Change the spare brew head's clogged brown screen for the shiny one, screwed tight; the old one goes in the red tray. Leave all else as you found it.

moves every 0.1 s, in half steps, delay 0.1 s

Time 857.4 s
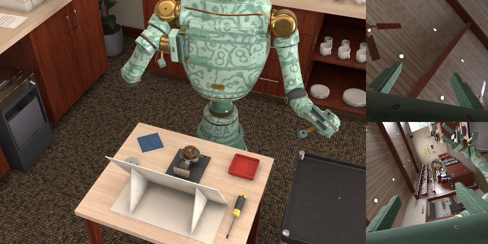C542 R518696560596494471510598514100e442757610 L600728497457439434561534428089e616783601

R485524484588494458500 L497588418546452496500
R482526480583494461495 L506588427544448491497
R481526476580496464500 L514578445537448488500
R479526471575500466500e519528518 L520568465531448486500e564476483
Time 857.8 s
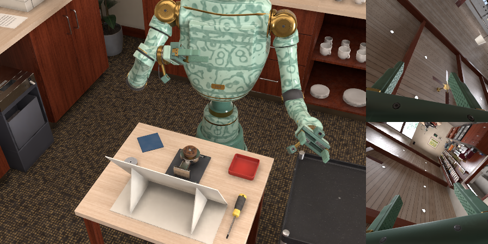C542 R515701556594484469534562570095e447767615 L600746480483464408581548467082e613783600

R474524467570502467496e522526517 L521566478530448482500e530482482
R458518452559512458500e533534521 L513564488530440473500e471498481
R438510436548526447495e548542526 L499558497530438464496e426506481
R418500433537534441500e561544525 L474564505537458469500
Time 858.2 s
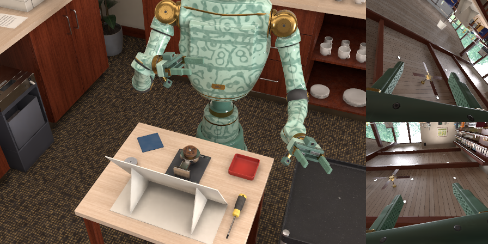C542 R507706547586476454549511586086e452773619 L603759476519483403593536512078e617781597

R405490439525538439495e570536520 L456572509544484478496
R397482449509542441500 L446586512552500486500
R388478462494548447496 L437596515559508490496
R380482483479556460500 L427598524559518490500
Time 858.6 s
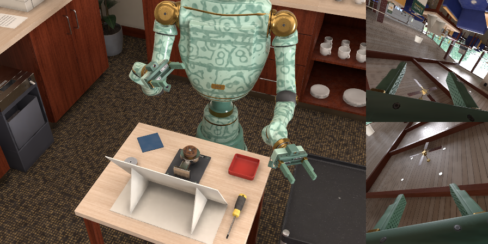C542 R487704535554453430567473569077e466781623 L594776478529512405594513530070e605782596

R380488502468564477495 L419592534559530492496
R389504516464566493500 L417584546556538493500
R404524524470564501495 L416576554553544494497
R424558514493548495500e542514531 L414574559551546496500
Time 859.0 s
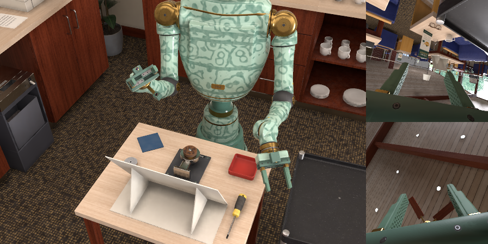C542 R462704535514432428587474541067e481784626 L577795486511550414599497510063e602782596

R448580502513528488500e510520547 L419566557548544497500
R471558498512512490500e480516542 L447540538530528499500
R490520498504504495500e465510525 L482512515513512500500
R500502500e459506517
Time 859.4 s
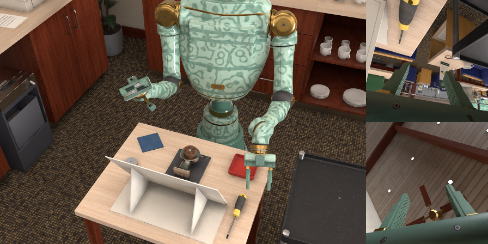C542 R453716536497434425592468524067e484787634 L563806495492571430599495484063e601782596

R500508500503500497496e458506521 L497504501504502501496
R485544488519498477500e422504543 L468524522518516498500
R472584479536494456495e363492564 L440548546536532496496e474492488
R462612475545494442500 L442546547535530498500e473492488
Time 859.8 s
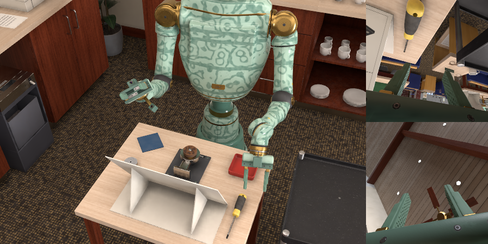C542 R451722534491443419587455521058e472789640 L559810498487578438597496475057e601782595

R462620475548494439495 L459532534524522498500e478494490
R471622476552494442500 L481514516513512499500
R479618481552494442495 L495506507
R493612495552494441500e446470507
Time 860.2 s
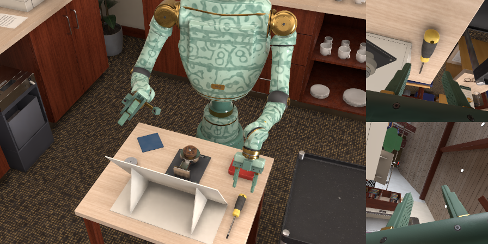C542 R444747528478481404558419503048e447783649 L551816504481586454592500461057e596780592

R508604512553492439496e451472505
R529594530556492438500e466480506
R549586546558494436495e480488503
R564580558558494436500e489492502
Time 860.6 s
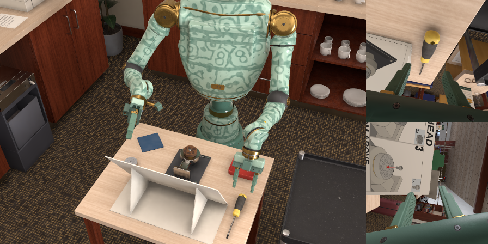C542 R447769532485528405517406470039e438778650 L551816505481587454592500461057e596780592

R570576565557494438496e493494502
R573572568556494436500e491494501 L500498500
R577570569557494434495e489492500
R577568569558492436500
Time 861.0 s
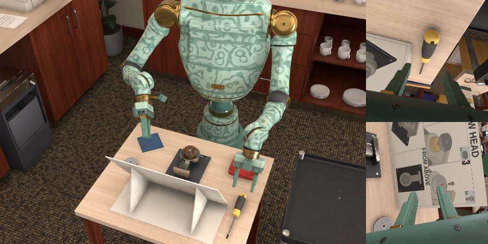C542 R460784544507562422483423438035e437777651 L551816505481587454592500461057e596780592

R576564571558492436496
R574560570556494436500
R571554567553496439500
R558540552542496452500
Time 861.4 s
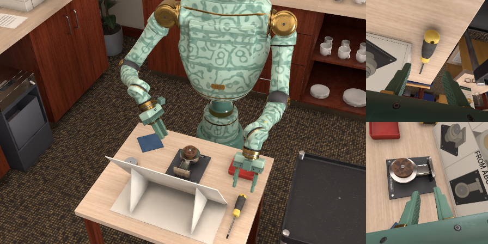C542 R478800561549576457460475412026e435776653 L551816504481587454592500461057e596780592

R539526534529496468500
R519512518515498482500
R507502505505500493497
R502500501501500498497
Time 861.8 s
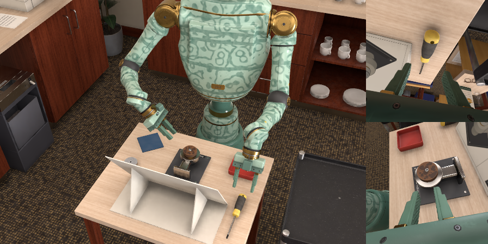C542 R484805567565571472459500409026e435776653 L551816504481587454592500461057e596780592

hold
hold
hold
L498516499
L497534497500502500500
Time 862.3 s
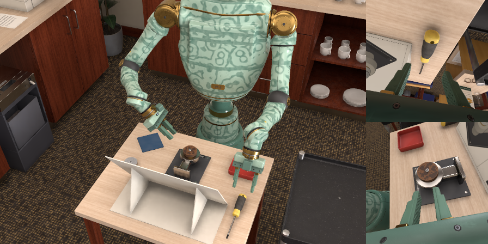C542 R485805567565571472460500409023e435776653 L551816504481587454592500461057e596780592

L496552494
L495562492500502500500
L496560492
L496550492
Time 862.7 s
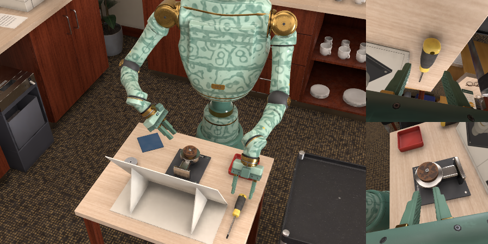C542 R485805567565571472460500409023e435776653 L550827503480587455592500460057e596780591

L498540495
L498532495
L499518497
hold
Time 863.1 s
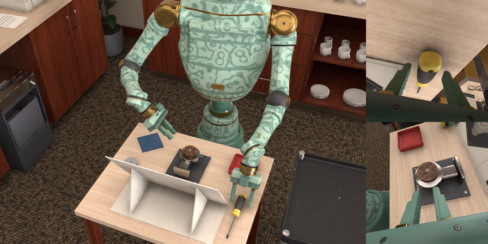C542 R485805567565571472460500409023e435776653 L550836502480587454592500460057e595778589

hold
hold
L500498500500500500460
L500498500500500500460
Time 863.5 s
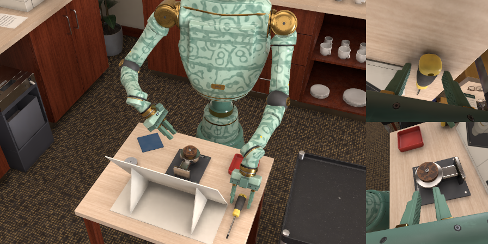C542 R485805567565571472460500409023e435776653 L550837502480587454592500460052e595778589

L500500500500500500464
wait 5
L500498500
Le520492486
L498498499e534484477
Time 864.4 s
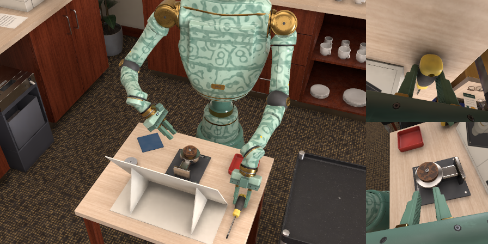C542 R485805567565571472460500409023e435776653 L550837502480587454592500460032e595778589

L500498500499502502500e538480474
Le533478474
Le531476473
Le528474472
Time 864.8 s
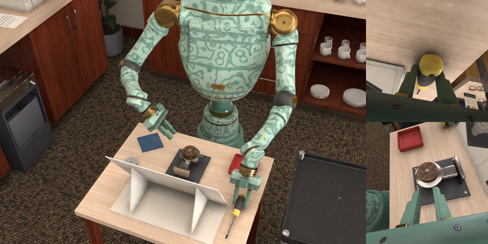C542 R485805567565571472460500409023e435776653 L549837502480586454591500459032e602774584

Re506506500 L502490501e524476475
L502476501e521484484
L503460503502498501500e520492493
L505444510504498501500
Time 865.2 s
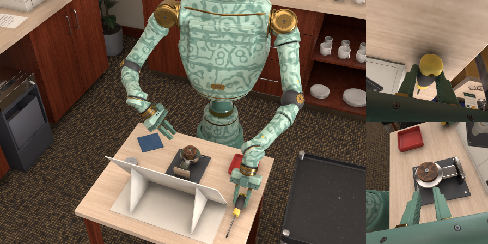C542 R485805567565571472460500409023e436777653 L550835502479587454591500459032e607770580

L507430522514490503500
L503416537534476511500
L500408547552466515500
L494404549560462516500
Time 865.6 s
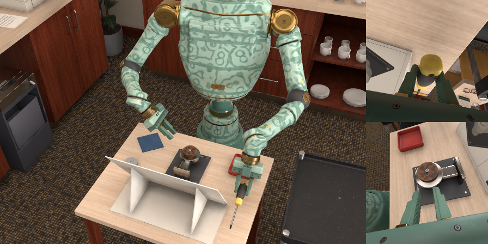C542 R485805567565571472460500409023e436777653 L551821506480591463595508469032e612768578

L487408553560462516500
L475416555552466515500e491460467
L463426559546470513500
L450434565543474512500
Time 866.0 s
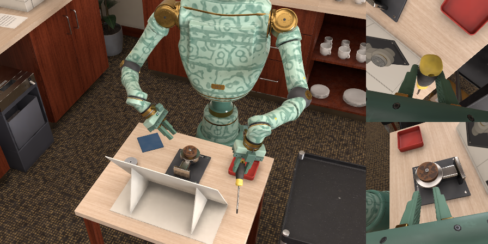C542 R485805567565571472460500409023e436777653 L548802517475597495597526503032e611760572

L441442567539476510500
L435444565537476510500
L434446561536476511500
L437448560538476512500
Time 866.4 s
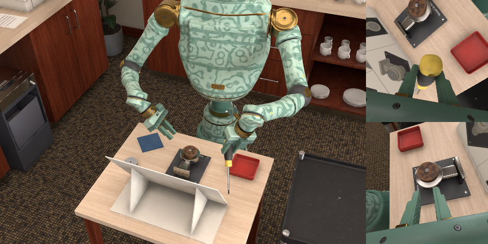C542 R485805567565571472460500409023e436777653 L536790530466593516591528529032e608755568

L438450558538476512500
L439454554536476511500
L442456551536476511500
L445458550536476511500
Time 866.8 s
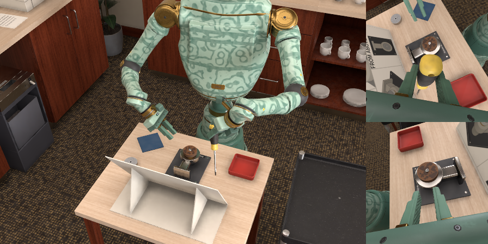C542 R485805567565571472460500409023e436777653 L525781541456584531583525550032e604753566

L448464549536476511500
L448470547536476511500
L448474542534476511500e481528516
L449482539534478511500e479532522
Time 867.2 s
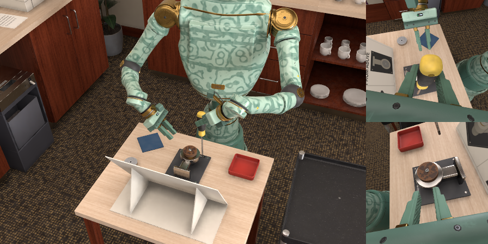C542 R485805567565571472460500409023e436777653 L511772552442569543569513571032e601755567

L458492533529480509500
L469506525519486505500
L484520515511492504500
L493528506
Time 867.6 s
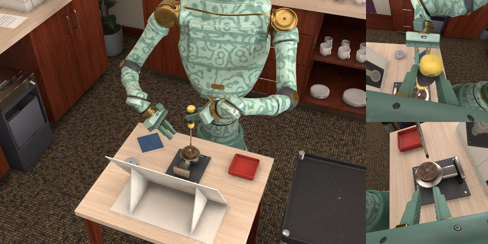C542 R485805567565571472460500409023e436777653 L502771559432556547557501582032e597761572

L499526502
hold
L502502501
hold
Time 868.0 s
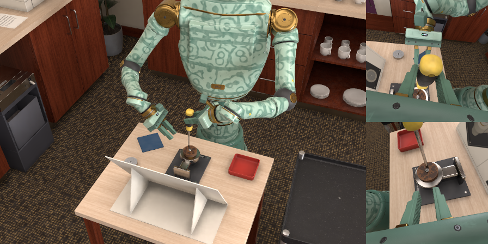C542 R485805567565571472460500409023e436777653 L501775560430554547556500583032e597764574

hold
hold
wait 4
L499504502499500497500
L499510504500500496500
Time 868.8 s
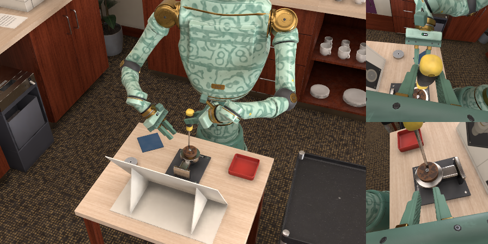C542 R485805567565571472460500409023e436777653 L501776560430554547556500583032e597764574

L500512504500500496500
L501512503
L501510503499500497500
L499510502
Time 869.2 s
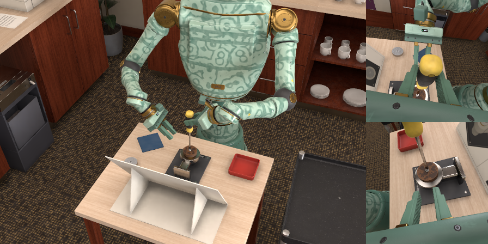C542 R485805567565571472460500409023e436777653 L501778561432556547556499583032e597765574

L499510502
L500510500
L500510500
L500498500
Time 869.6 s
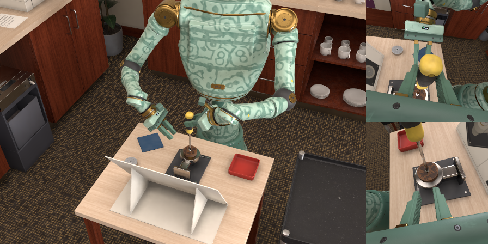C542 R485805567565571472460500409023e436777653 L501780561432556547556499583032e597765575

hold
hold
hold
hold
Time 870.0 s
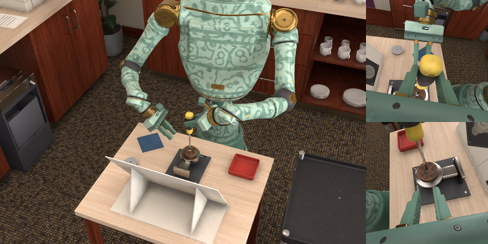C542 R485805567565571472460500409023e436777653 L501780561432557547556498583032e597765575

hold
L500502500
L500510500
L502518501
L500520500
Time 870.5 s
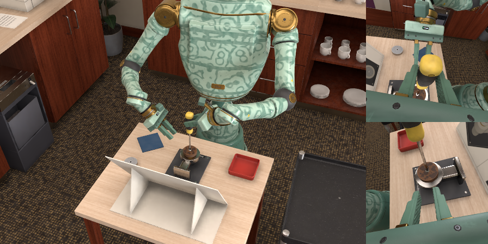C542 R485805567565571472460500409023e436777653 L501780561432557547556499583032e597765575

L498518499498498499500
L497518501499486497500
L498516499499472497500
L500516500499464497500
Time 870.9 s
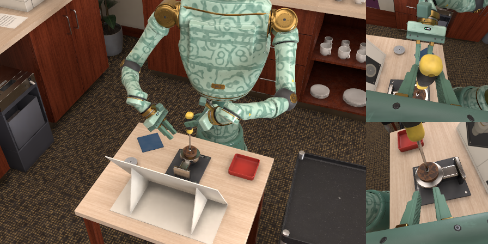C542 R485805567565571472460500409023e436777653 L501780561429556542550499586032e598766575

L500516500499464497500
L498516499501464498500
L499516497501464496500
L498516499501466498500
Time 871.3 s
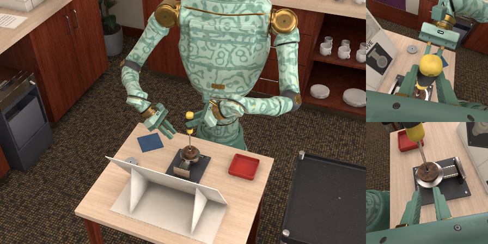C542 R485805567565571472460500409023e436777653 L501780561420556521526500597032e604771581

L498516499501466498500
L498516499503464497500
L498516499503464497500
L500516500503464499500
